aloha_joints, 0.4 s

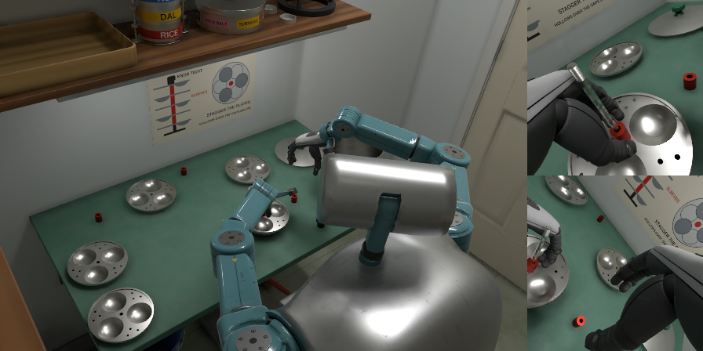R joints 89 61 -72 93 74 -62 18, 600 -336 182, 0 0 -100, 97 26 0, 70, tips 15 5 124, 21 89 126, 4 89 125. L joints 84 -21 -93 34 55 -41 65, 614 -205 59, -2 -33 -94, -98 18 -5, 29, tips 15 -25 124, 21 -69 125, 4 -69 125. Torso joints 248. Base. Camera -206 500 1042, 60 -51 -62, -61 -79 6
[1.473, -0.373, -1.626, 0.589, 0.952, -0.716, 1.141, 0.30, 0.015, -0.025, 0.124, 0.021, -0.069, 0.125, 0.004, -0.069, 0.125, 1.548, 1.070, -1.259, 1.625, 1.294, -1.088, 0.306, 0.72, 0.015, 0.005, 0.124, 0.021, 0.089, 0.126, 0.004, 0.089, 0.125, 0.248, 0.000, 0.000, 0.000]

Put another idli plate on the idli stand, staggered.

[1.513, -0.226, -1.632, 0.807, 0.931, -0.767, 1.214, 0.73, 0.015, -0.004, 0.124, 0.021, -0.090, 0.125, 0.004, -0.090, 0.125, 1.547, 1.071, -1.259, 1.624, 1.294, -1.087, 0.305, 0.73, 0.015, 0.004, 0.124, 0.021, 0.090, 0.126, 0.004, 0.090, 0.125, 0.248, 0.000, 0.000, 0.000]
